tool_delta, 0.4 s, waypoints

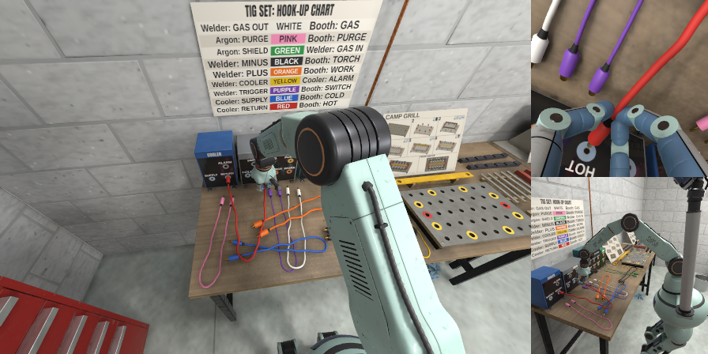R -11 617 538, -3 98 18, -99 0 -12, 1, tips 0 -15 146, 2 2 146, -7 4 142. Base. Head -8 46. Camera 685, 0 72 69, 100 0 0

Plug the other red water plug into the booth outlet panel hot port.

R500500500500500500503t500516492i481488485m511493493 B500500500 E502500
